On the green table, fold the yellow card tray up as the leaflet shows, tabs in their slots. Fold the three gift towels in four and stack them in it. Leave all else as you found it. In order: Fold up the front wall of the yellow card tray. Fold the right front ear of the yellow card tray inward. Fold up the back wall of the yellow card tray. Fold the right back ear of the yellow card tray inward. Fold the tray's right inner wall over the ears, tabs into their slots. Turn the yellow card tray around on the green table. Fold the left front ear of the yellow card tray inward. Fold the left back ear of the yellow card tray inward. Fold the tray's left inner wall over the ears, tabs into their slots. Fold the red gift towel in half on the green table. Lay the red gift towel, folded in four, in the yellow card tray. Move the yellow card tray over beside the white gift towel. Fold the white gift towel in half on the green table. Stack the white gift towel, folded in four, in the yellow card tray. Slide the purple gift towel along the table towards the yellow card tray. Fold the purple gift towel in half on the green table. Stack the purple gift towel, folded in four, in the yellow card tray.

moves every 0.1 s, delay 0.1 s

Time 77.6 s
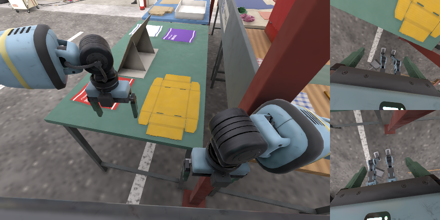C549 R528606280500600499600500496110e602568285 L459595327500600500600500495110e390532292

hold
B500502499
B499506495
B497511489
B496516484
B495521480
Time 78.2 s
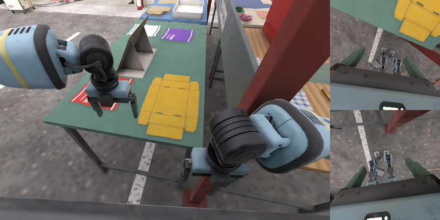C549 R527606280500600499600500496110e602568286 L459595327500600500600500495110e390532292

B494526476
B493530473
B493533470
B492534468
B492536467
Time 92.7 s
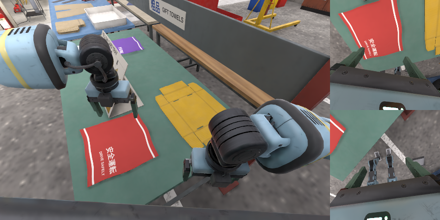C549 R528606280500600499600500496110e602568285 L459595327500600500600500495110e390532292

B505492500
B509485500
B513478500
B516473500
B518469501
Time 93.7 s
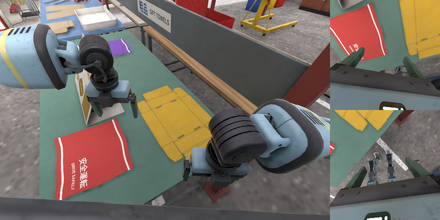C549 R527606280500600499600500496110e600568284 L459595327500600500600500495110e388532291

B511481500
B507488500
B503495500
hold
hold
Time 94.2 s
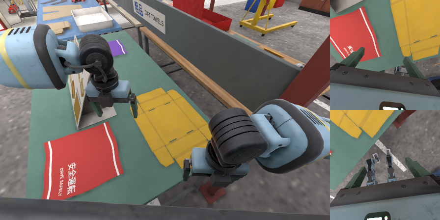C549 R527606280500600499600500496110e602568285 L459595327500600500600500495110e390532292

hold
hold
hold
hold
hold
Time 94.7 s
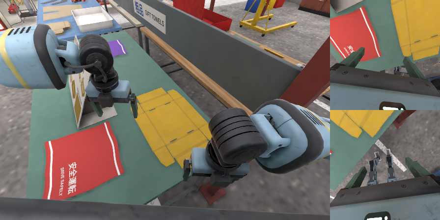C549 R528606280500600499600500496110e602568285 L459595327500600500600500495110e390532292

L514503511502505499497
L529506523503510499493
L535508527503512499500
L534510526504512498496
L532514525505512498500
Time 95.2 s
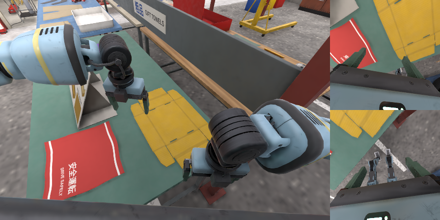C549 R528606280500600499600500496110e602568285 L471598336502600504598499481099e399534297

L530516524505513498496
L530519523504514498500
L529521523505514498496
L525523520505514498500
L522525518505514497496
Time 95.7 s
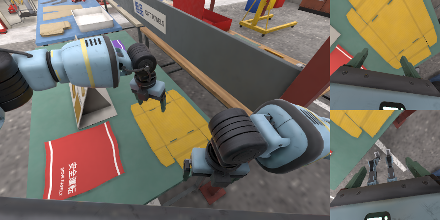C549 R528606280500600499600500496110e602568285 L487608349508599511590498457091e416541304

L519527515505514497500
L516528513505513498496
L513529511505513498500
L510530508504514498497
L506532505504513498500
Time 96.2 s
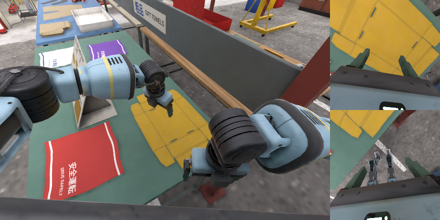C549 R528606280500600499600500496110e602568285 L497623356515598515576499435080e425551305

L503533502504510498500
L501537501502506499500
L500538500501502500500
L500524500
L500508500
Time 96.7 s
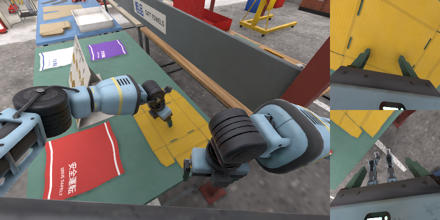C549 R528606280500600499600500496110e602568285 L498642357519597517567500425080e429562303

hold
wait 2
L500501500
L500503500
L500504500
L500504500
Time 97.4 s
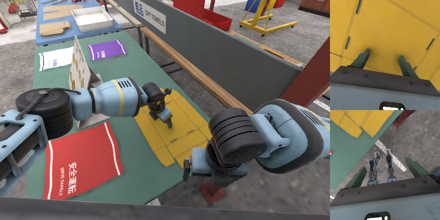C549 R528606280500600499600500496110e602569285 L498643357519597517567500426080e430564303

L500504500
L500504500
L500503500
L500500500
hold
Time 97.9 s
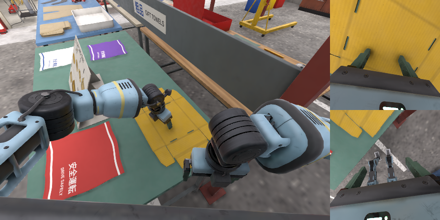C549 R528606280500600499600500496110e602569286 L498645358519597517567500425080e430565303

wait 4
L500501500
L500502500
L500504500
L500505500
hold
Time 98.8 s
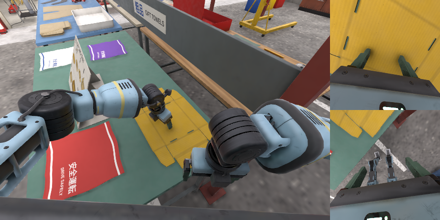C549 R528606280500600499600500496110e602568286 L498645358520597517567500426080e430565303

L500504500
L500504497
L500504491500498500500
L500504485
L500504483500498501500
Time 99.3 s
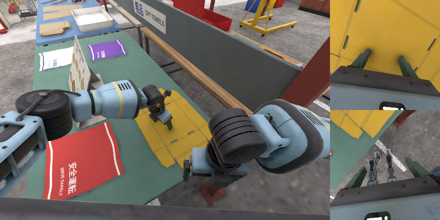C549 R528606280500600499600500496110e602569285 L498645355520596518568500427080e429565303

L500504483500497501500
L500504483
L500504483499498500500
L500504484499497501500
L500504483
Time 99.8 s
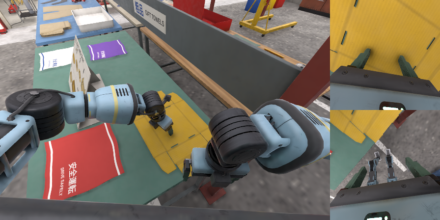C549 R528606280500600499600500496110e602569285 L499644347519596519571500430080e425564303

L500504483500498500500
L499504483500497500500
L499504483
L500504483499498501500
L500504483499497501500
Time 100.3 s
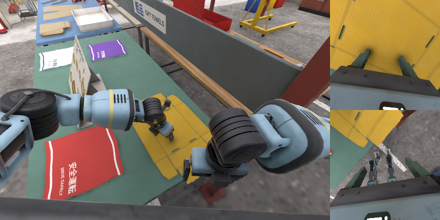C549 R528606280500600499600500496110e602569286 L499644339518596520574500433080e421563302

L500505483
L499504483499498501500
L499505483499497501500
L500504483500497501500
L500504483500498501500
